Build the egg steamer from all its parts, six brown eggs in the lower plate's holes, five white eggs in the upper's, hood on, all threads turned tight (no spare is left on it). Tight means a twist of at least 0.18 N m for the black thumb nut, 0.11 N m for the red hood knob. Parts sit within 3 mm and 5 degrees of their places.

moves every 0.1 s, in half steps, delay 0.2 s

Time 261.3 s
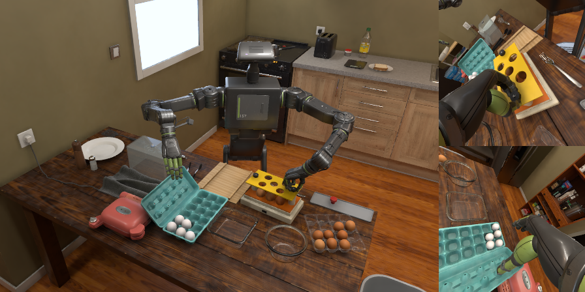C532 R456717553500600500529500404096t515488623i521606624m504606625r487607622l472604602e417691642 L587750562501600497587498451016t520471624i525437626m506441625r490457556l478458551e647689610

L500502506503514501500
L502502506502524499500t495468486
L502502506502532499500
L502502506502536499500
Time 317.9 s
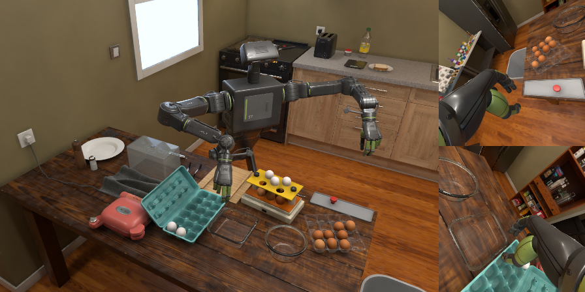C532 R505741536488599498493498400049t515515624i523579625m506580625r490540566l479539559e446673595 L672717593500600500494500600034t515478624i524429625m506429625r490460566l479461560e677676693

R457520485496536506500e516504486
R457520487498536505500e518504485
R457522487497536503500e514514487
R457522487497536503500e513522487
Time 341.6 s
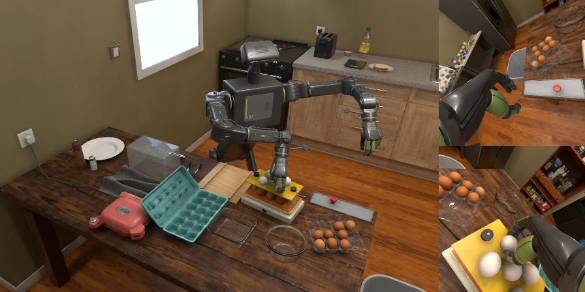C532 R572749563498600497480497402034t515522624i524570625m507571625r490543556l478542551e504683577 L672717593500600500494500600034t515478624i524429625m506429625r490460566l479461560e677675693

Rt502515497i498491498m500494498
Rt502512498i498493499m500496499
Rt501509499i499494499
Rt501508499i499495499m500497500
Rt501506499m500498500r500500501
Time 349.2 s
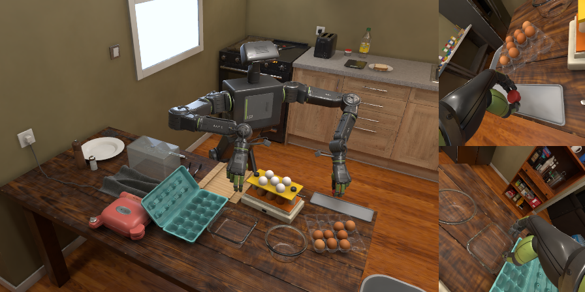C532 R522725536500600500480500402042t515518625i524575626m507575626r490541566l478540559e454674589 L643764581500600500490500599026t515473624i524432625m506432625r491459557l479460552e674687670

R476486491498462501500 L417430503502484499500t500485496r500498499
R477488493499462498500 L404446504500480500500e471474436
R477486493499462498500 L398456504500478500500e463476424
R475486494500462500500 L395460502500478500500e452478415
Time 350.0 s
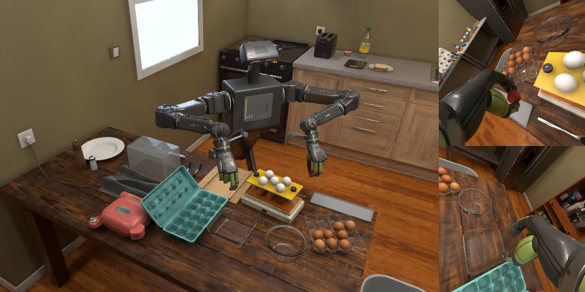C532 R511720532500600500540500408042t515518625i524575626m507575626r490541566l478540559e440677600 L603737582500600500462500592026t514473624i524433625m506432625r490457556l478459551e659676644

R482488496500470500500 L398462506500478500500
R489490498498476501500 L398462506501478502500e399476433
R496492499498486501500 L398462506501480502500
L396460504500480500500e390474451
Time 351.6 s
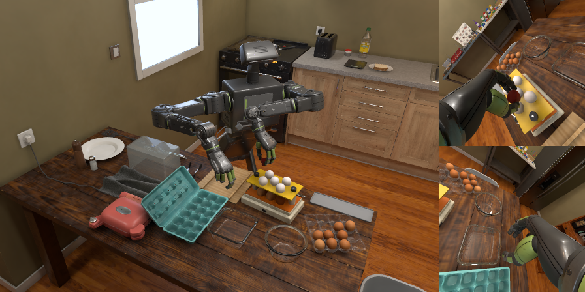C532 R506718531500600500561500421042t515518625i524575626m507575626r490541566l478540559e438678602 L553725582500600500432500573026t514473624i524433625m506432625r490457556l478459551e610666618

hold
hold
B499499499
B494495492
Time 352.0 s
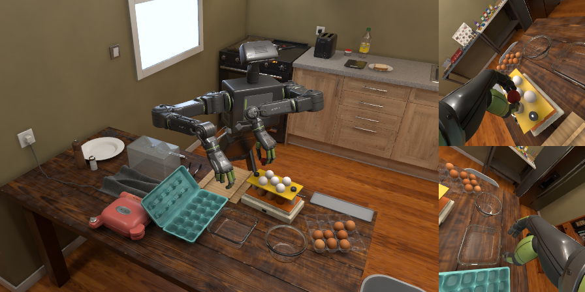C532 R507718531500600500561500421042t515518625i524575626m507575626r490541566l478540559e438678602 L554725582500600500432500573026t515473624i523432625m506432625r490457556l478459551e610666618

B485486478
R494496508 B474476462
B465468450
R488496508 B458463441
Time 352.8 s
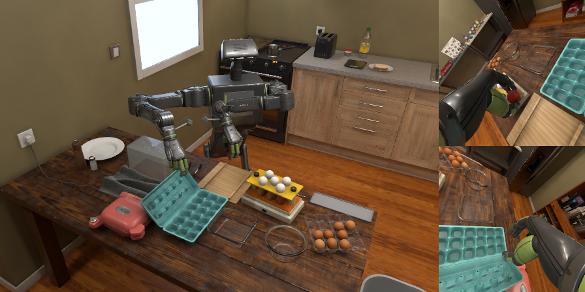C532 R447718558501600500543499410042t515518625i524575626m507575626r490541566l478540559e393678647 L504725599500600500450501587026t515473624i523432625m506432625r490457556l478459551e564665622

B479481469
B490490484
Lt500485496 B496494491
B494488485
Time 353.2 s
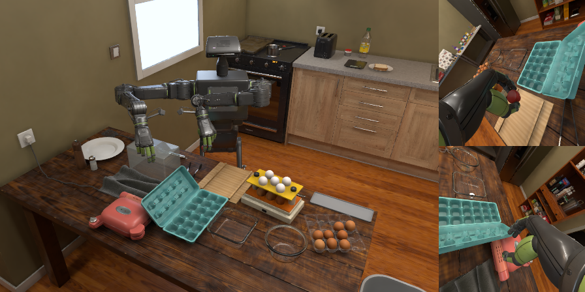C532 R420717579500600499532499405042t515518625i524575626m507575626r490541566l478540559e378678668 L481724612500600499460501592026t515473624i523432625m506432625r490457556l478459551e547666626

B488476470
B482464456
B477456446
B474452441
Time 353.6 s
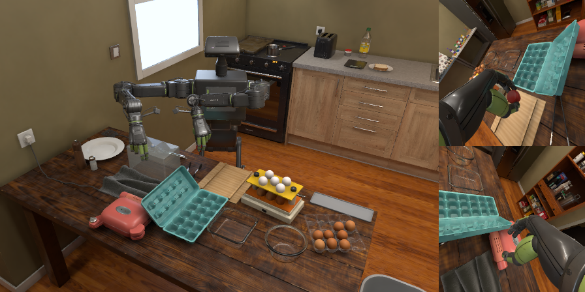C532 R407718586499600501526501403042t515518625i524575626m507575626r490541566l478540559e366678684 L470725615499600501466499594026t514473624i523432625m506432625r490457556l478459551e530666628

B474451440
B476454444
B479461451
B483470461
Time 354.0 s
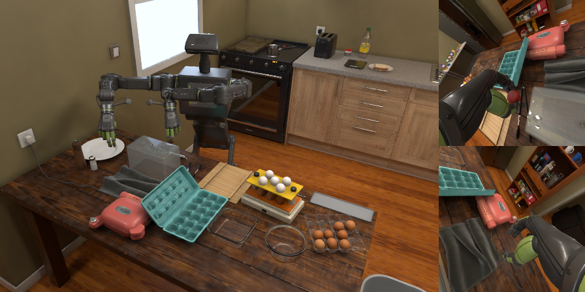C532 R359718623501600500506500400042t515518625i524575626m507575626r490541566l478540559e343678720 L427725639500600500486500599026t514473624i523433625m506432625r490457556l478459551e495665636

B489480474
B495490488
hold
hold
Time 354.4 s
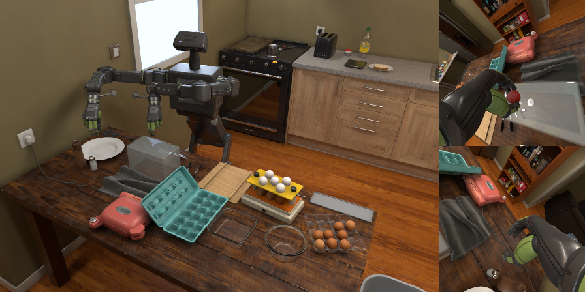C532 R343717641500600499498499400042t515518625i524575626m507575626r490541566l478540559e334678738 L412725651500600499494500600026t514473624i523433625m506432625r490457556l478459551e479666642

hold
hold
hold
hold
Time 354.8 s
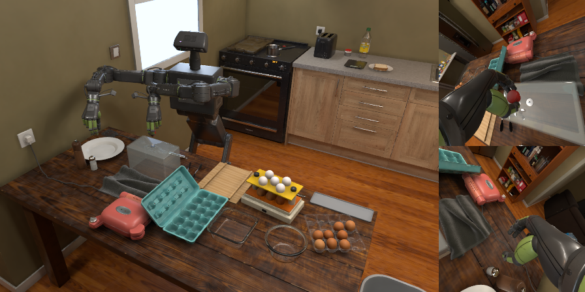C532 R344718639500600500498500400042t515518625i524575626m507575626r490541566l478540559e335678738 L413725649499600500494500600026t514473624i523433625m506432625r490457556l478459551e479666642

hold
hold
L504486501
L503480503
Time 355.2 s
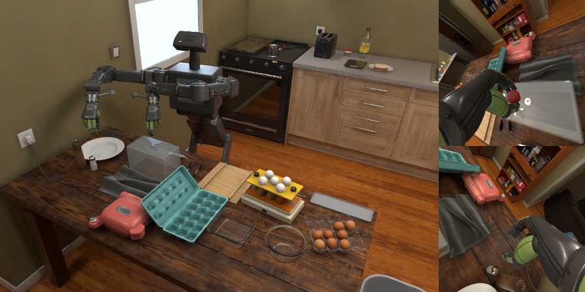C532 R343718640500600500498500400042t515518625i524575626m507575626r490541566l478540559e334678738 L412725650500600500494500600026t514473624i523433625m506432625r490457556l478459551e479666642

L501496502
L500524500
L499552498500502500500
R503498501 L501568497e492562490
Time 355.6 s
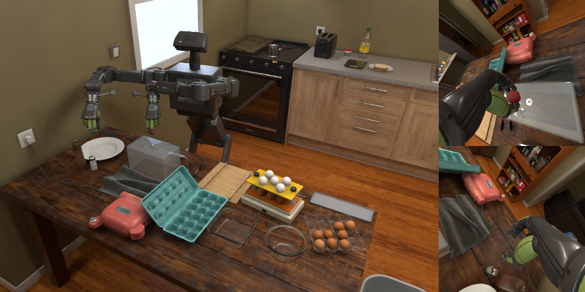C532 R343718640500600500498500400042t515518625i524575626m507575626r490541566l478540559e334678738 L412724650500600500494500600026t514473624i523433625m506432625r490457556l478459551e479666642

L502556499e496568489
L504534501e496546495
L503512501e497520499
L503502503e496506501
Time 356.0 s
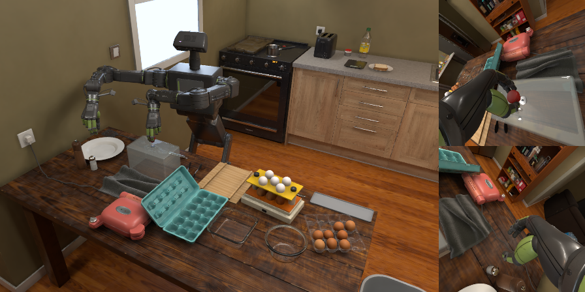C532 R343718640500600500498500400042t515518625i524575626m507575626r490541566l478540559e335678738 L412736650500600500495500600026t514473624i523433625m506432625r490457556l478459551e478677640

hold
R503498501
hold
hold
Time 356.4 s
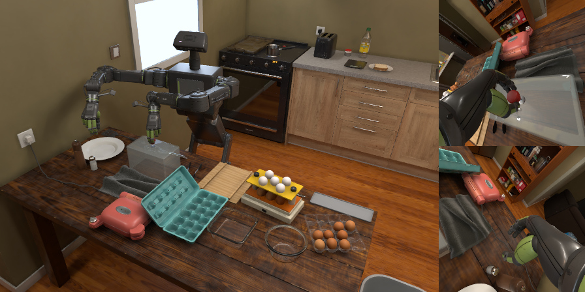C532 R343718640500600500498500400042t515518625i524575626m507575626r490541566l478540559e334678738 L412738650500600500495500600026t514473624i523433625m506432625r490457556l478459551e478678640

L504498499
hold
L504498501
hold
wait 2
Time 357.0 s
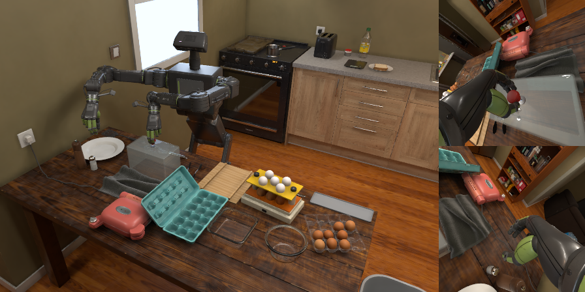C532 R343718640500600500498500400042t515518625i524575626m507575626r490541566l478540559e335678738 L412738649500600500495500600026t514473624i523433625m506432625r490457556l478459551e478678640

Lm501509496
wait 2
L499498504
L496500508
L498500507
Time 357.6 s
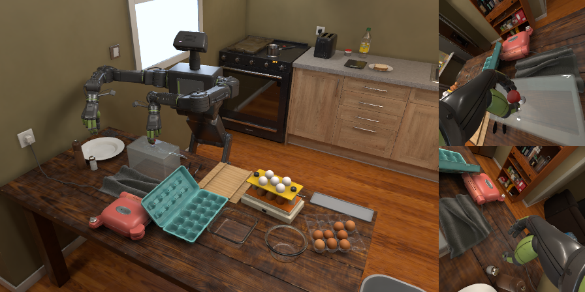C532 R343718640500600500498500400042t515518625i524575626m507575626r490541566l478540559e334678738 L412738650500600500495500600026t514474624i523433625m507432624r490457556l478459551e478678640

hold
hold
L503498501
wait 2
L503500501
hold
L504502501
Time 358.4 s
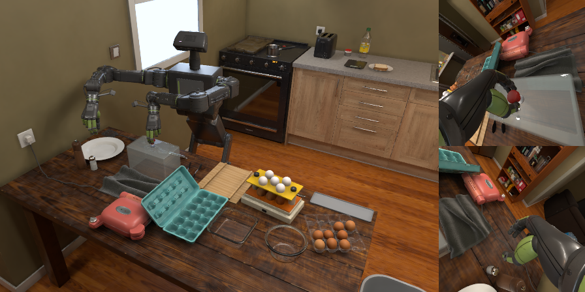C532 R343718640500600500498500400042t515518625i524575626m507575626r490541566l478540559e335678738 L411738650500600500495500600026t514474624i523433625m507432624r490457556l478459551e477678640

L504502501
L503502501
L503500501
L503502501
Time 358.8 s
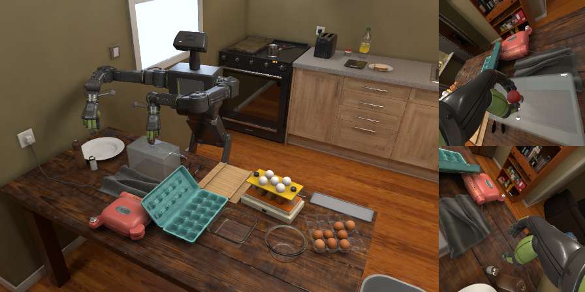C532 R343718640500600500498500400042t515518625i524575626m507575626r490541566l478540559e335678738 L411739650500600500495500600026t514474624i523433625m507432624r490457556l478459551e477679640

hold
L503500501
Lt502485496m499508497
hold
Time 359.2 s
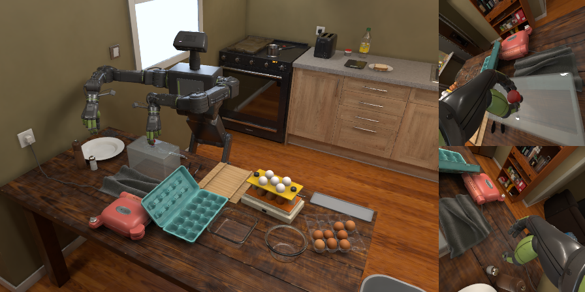C532 R343718640500600500498500400042t515518625i524575626m507575626r490541566l478540559e335678738 L411740650500600500495500600026t514474624i523433625m507432624r490457556l478459551e477679640

hold
L503500501
L503504501
L503504501
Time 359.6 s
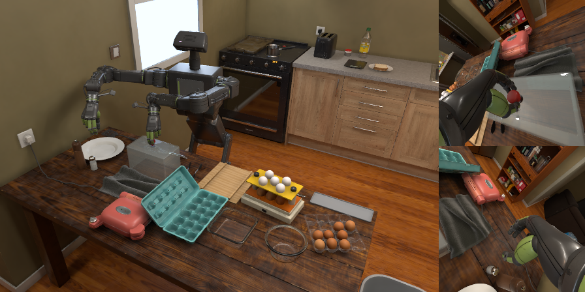C532 R343718640500600500498500400042t515518625i524575626m507575626r490541566l478540559e335678738 L411740650500600500495500600026t515474624i523433625m506432624r490457556l478459551e477679640

L503502501500504500500e503520497
L503500501500524500500e519524487
L504500501500546500500
L504500501501572502500e556516472
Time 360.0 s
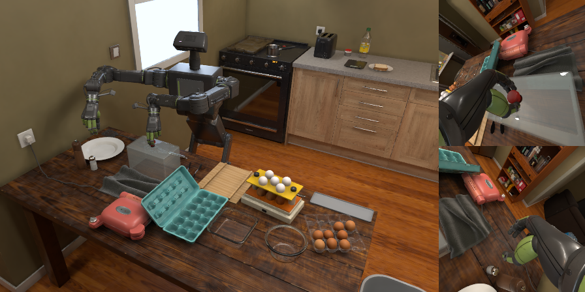C532 R343718640500600500498500400042t515518625i524575626m507575626r490541566l478540559e334678738 L411741650500600500498500600026t515474624i523433625m506432624r490457556l478459551e479683639

L503500501502590499500
L503500503500598500500
L503500503501600502500
Re500498500 L503502503503602501500e579498479
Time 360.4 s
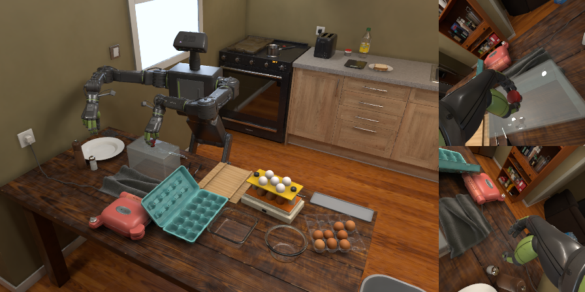C532 R343718640500600500498500400042t515518625i524575626m507575626r490541566l478540559e335679738 L411741650501600500552499586026t515474624i523433625m506433624r490457556l478459551e493684633

L503502503500600500500
L503500503500590500500
L503500503503580501500
L503500503503574501500
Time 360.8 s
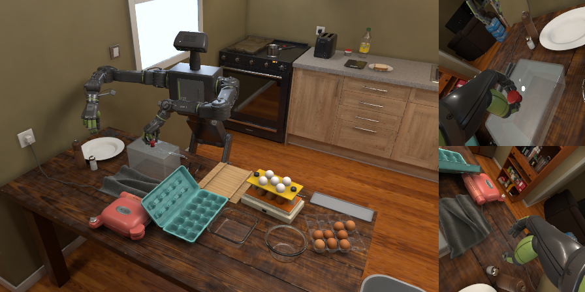C532 R343717640500600500498500400042t515518625i524575626m507575626r490541566l478540559e334678738 L412741650501600500596499528026t515474624i523433625m506433624r490457556l478459551e507683630

L503500503501574502500
L503500503500576500500
L503500503500580500500t500484496m500507498
L503500503502586499500
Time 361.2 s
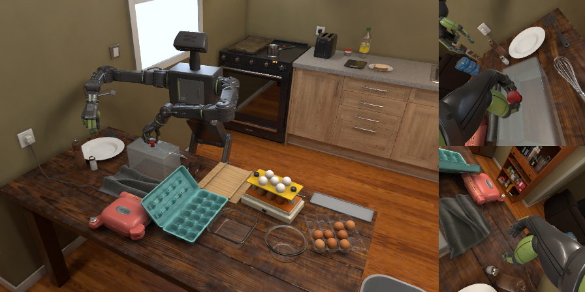C532 R343718640500600500498500400042t515518625i524575626m507575626r490541566l478540559e334679739 L412741650500600500594499466026t515474624i523433625m506433624r490457556l478459551e508687630

L501500504502592499500
L501500504502598499500
L501500504500602500500
L501500504500602500500e401492538
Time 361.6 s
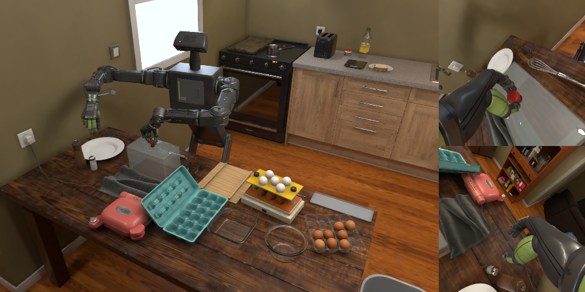C532 R343718640500600500498500400042t515518625i524575626m507575626r490541566l478540559e334679739 L412741650500600500560500420026t515474624i523433625m506433624r490457556l478459551e496695633

L501498504502594499500e409472542
L503498503501576497500
L503498503499552498500
hold
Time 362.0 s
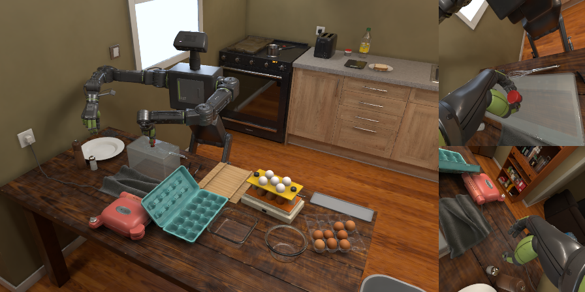C532 R343718640500600500498500400042t515518625i524575626m507575626r490541566l478540559e334678739 L412741650500600500495500400026t515474624i523433625m506433624r490457556l478459551e478692640

hold
L505498502500502500500
hold
hold
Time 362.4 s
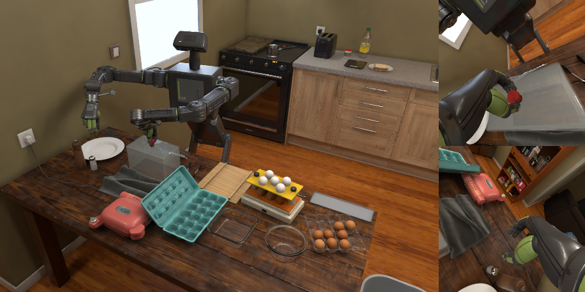C532 R343718640500600500498500400042t515518625i524575626m507575626r490541566l478540559e334678738 L412741650500600500478500402026t515474624i523433625m506433624r490457556l478459551e475691642

L503498503499498498500t500491498i500504499m500504499
L503500503499496498500t500499500i500501500m500501500
L503500503500496500500t500502500i500498500m500498500
L503498503501492502500t500504500i500496500m500496500
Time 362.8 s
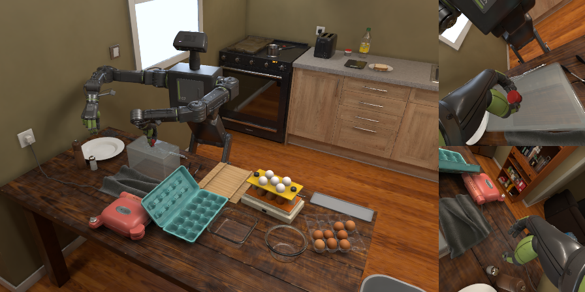C532 R343718640500600500498500400042t515518625i524575626m507575626r490541566l478540559e334678738 L412741650501600500479500402026t514474624i524433625m506432625r490457556l478459551e475691642

L503498501501472502500
L504498499500446500500e548502473
L504498499500420500500i500499500r500501501l500501501
L503498501500400500500i500499500m500499500r500501502l500501504e590500460
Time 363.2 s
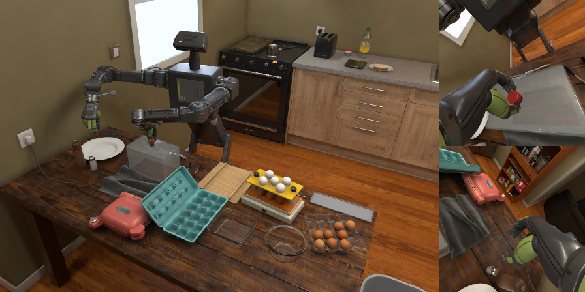C532 R343718640500600500498500400042t515518625i524575626m507575626r490541566l478540559e334678738 L411741651500600500494500400034t514478624i524430625m506429625r490457556l478459551e481692638

L503496501500392500500i500498500r500502506l500501503
L501496502501394502500t501501500r500501504l501501506e588476474
L501498504501404502500r500501507e567454481
L501498502498418501500r500501505
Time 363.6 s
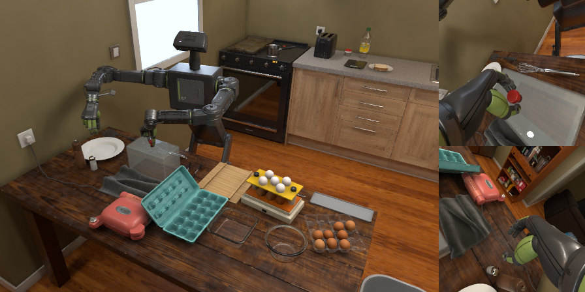C532 R343717640500600500498500400042t515518625i524575626m507575626r490541566l478540559e334678739 L412741650501600500563499422036t514479624i524428625m506428625r490459559l478460554e500690631

L501498502500424500500r500501504l500500502
L501496502501430502500e512430504
L503498501500432500500e498440507
L503498503500436500500e497478503
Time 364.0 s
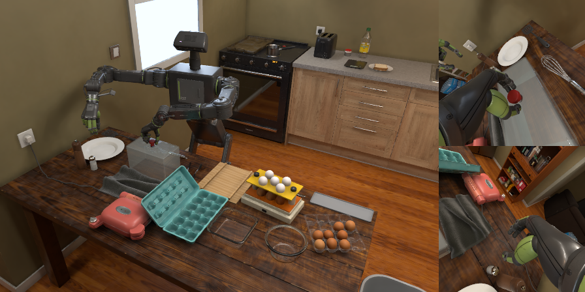C532 R343718640500600500498500400042t515518625i524575626m507575626r490541566l478540559e334678739 L411741650500600500596500472037t515479624i524427625m506428625r490460565l479460559e507676630

L503498503500430500500e490532497
L502498499500418500500e484566495
L499496498501406502500e459554504
L500498500500398500500
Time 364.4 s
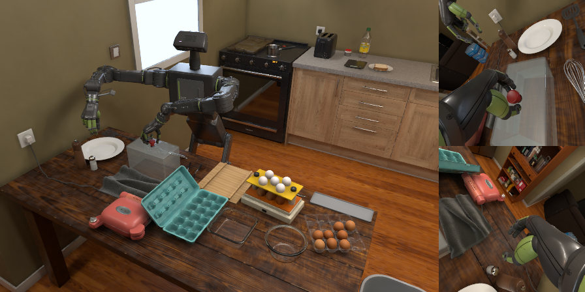C532 R343717640500600500498500400042t515518625i524575626m507575626r490541566l478540559e334678738 L411741651501600500598499522037t515479624i524427625m506428625r490460566l478460559e505679630

L501494502498390501500
L501496502497388499500e405500531
L502498499499390498500e402494540
L504498501499406498500
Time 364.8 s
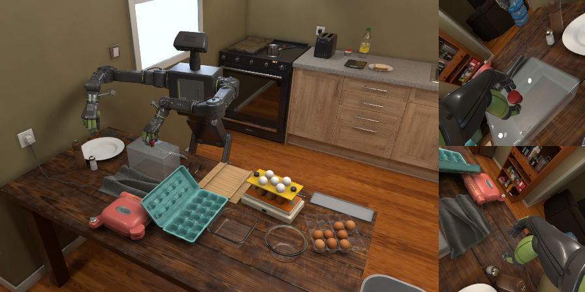C532 R343718640500600500498500400042t515518625i524575626m507575626r490541566l478540559e334679739 L411741650499600500555500583037t515479624i524427625m506428625r490460566l478460559e489683634

L505496502499430498500
L504496501499462498500
hold
hold
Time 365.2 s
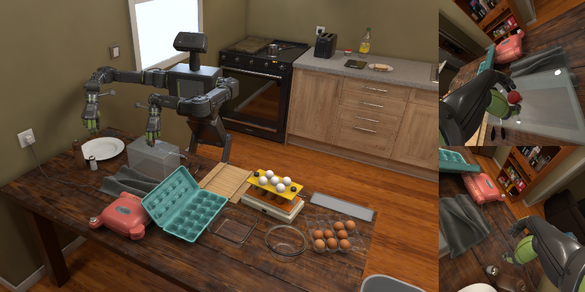C532 R343718640500600500498500400042t515518625i524575626m507575626r490541566l478540559e335679738 L411740650500600500497500600037t515479624i524427625m506428625r490460566l478460559e477684640

L503500503500500500500
hold
hold
L503498501500502500500t500495500i500504500m500504500
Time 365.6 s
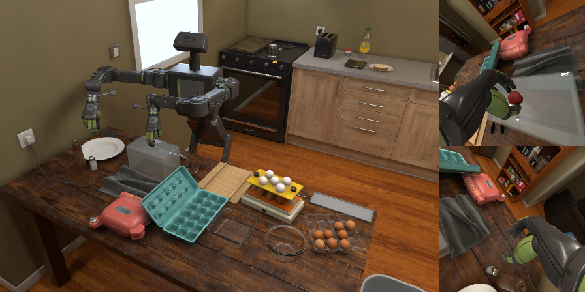C532 R343717640500600500498500400042t515518625i524575626m507575626r490541566l478540559e335679738 L411741650500600500495500600037t515479624i524427625m506428625r490460566l478460559e477684640

L503498501500504500500
L503498501500504500500
L503498501500504500500t500501500i500504500m500503500
L503498501500504500500t500497499i500501500m500501500
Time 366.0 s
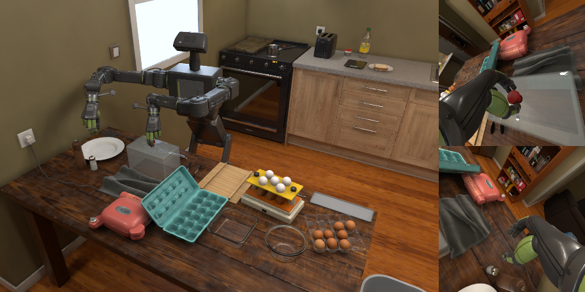C532 R343718640500600500498500400042t515518625i524575626m507575626r490541566l478540559e335679738 L411741651500600500497500600030t515476624i524431625m506431625r490460566l478460559e477684640

L503498501500506500500t500491498i499503499m500503499r500500498l500500498
Lt501484496i499504499m500505498r500500497
L503498501500508500500i499505499m500506498l501500497
L504498499500526500500i500506499m500506498r500500497
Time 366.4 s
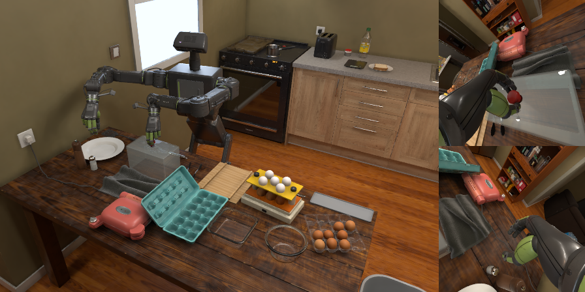C532 R343718640500600500498500400042t515518625i524575626m507575626r490541566l478540559e335679738 L411741651501600500501500600028t515475624i523432625m506432625r490460565l478460558e478684640

L504498499501546502500m500507498r500500497l501499498e539506478
L504498499501570502500l500499498e558512472
L502498499501588502500t500486497i499506499r500500497l500500498
L503498503500598500500l500500498
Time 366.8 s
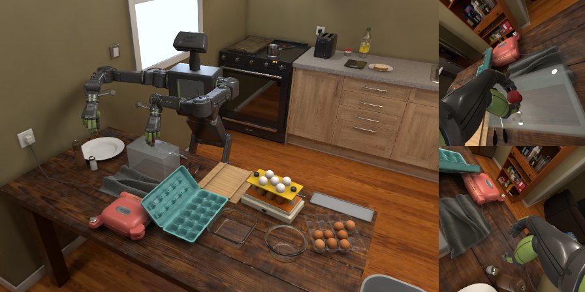C532 R343717640500600500498500400042t515518625i524575626m507575626r490541566l478540559e334678738 L411741650500600501525499597026t516474624i524433625m506432625r490460561l479460555e486685636

L501498504500598500500r500499497l500499498
Re500502500 L501500504501598502500e570496482
L501500504503598501500l500499498
L501498504501588502500i499506498r499499499
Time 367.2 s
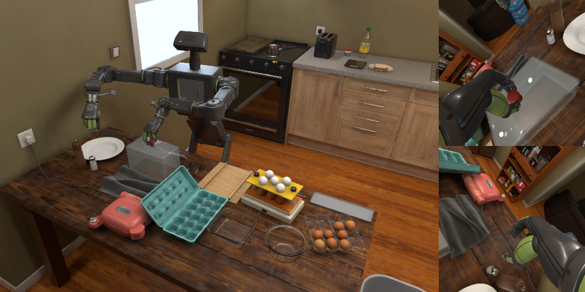C532 R343717640500600500498500400042t515518625i524575626m507575626r490541566l478540559e334678738 L411741650501600500582499557026t515474624i524433625m506432625r490459558l479459553e502685630

L501498504501580502500
L501498504501578502500
L501498504500576500500r500499499
L501498504500576500500e484542503
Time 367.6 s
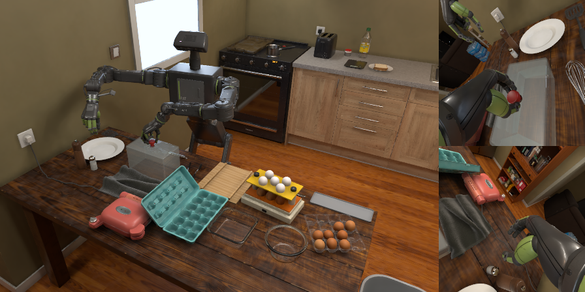C532 R343718640500600500498500400042t515518625i524575626m507575626r490541566l478540559e334678739 L411741651501600500600499496026t515474624i523433625m506432625r490458557l478458551e508685630

L503498503501582502500
L503498503501590502500
L503498503498594501500
L503498503498598501500
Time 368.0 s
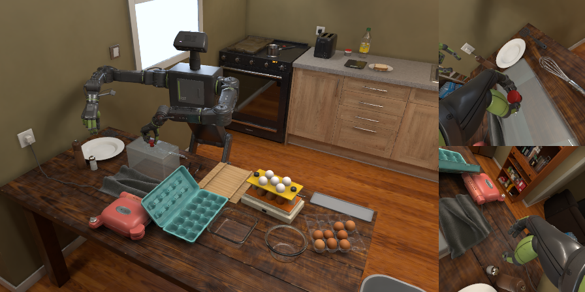C532 R343718640500600500498500400042t515518625i524575626m507575626r490541566l478540559e334679739 L411741651500600500581500441026t515474624i523433625m506432625r490458556l478458551e502694631

L503498503500600500500e407496532
L503498503500598500500e405472537
L503498503500586500500
L505498502500568500500
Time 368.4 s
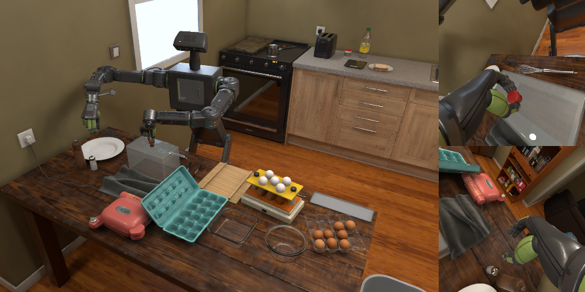C532 R343718640500600500498500400042t515518625i524575626m507575626r490541566l478540559e334679739 L411741651500600500522500402026t515474624i523433625m506432625r490458556l478458551e484693637

L505498502498542501500
L504498501497518499500
hold
hold
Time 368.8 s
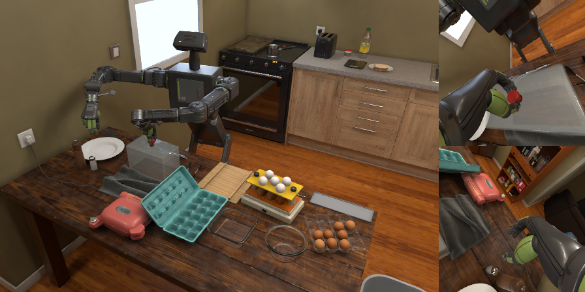C532 R343718640500600500498500400042t515518625i524575626m507575626r490541566l478540559e334678738 L411741651500600501480500402026t515474624i523433625m506432625r490458556l478458551e475692642

hold
L504498501498498501500t500487497r500499500
L504498501498496501500t500494499i500503500m500503499
L504498501500494500500t500501500i500499500m500499500r500501500
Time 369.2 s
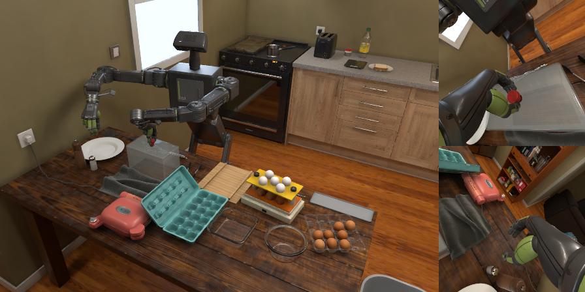C532 R343718640500600500498500400042t515518625i524575626m507575626r490541566l478540559e334678738 L411741651500600500480500402026t515474624i523433625m506432625r490458556l478458551e475692642

L503498501500490500500t500503500i500497500m500497500r500501500
L503498501500472500500t500504500i500496500m500496500e519498487
L503498501503450501500
L503498501501422502500i500499500r500500501l500501501
